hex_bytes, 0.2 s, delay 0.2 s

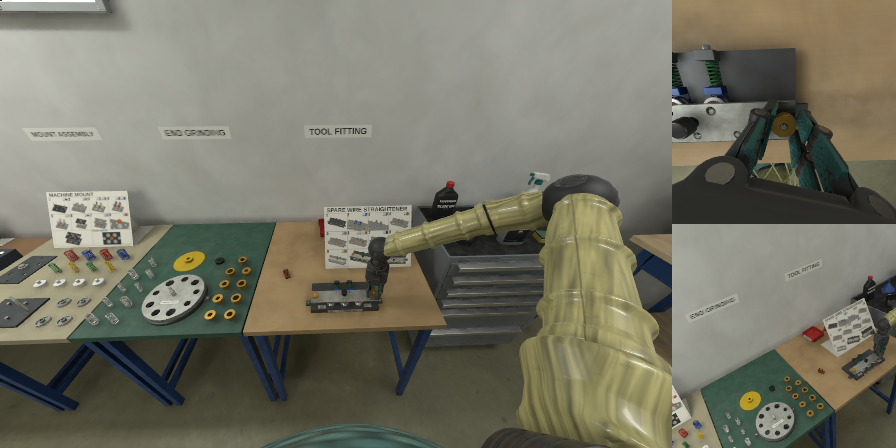R 154 751 580, 0 100 1, 96 0 -29, 27. Base. Head -17 36. Camera 1699, 0 58 81, 100 0 0

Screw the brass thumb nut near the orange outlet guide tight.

8008008008077EB80DCFD800800800800800
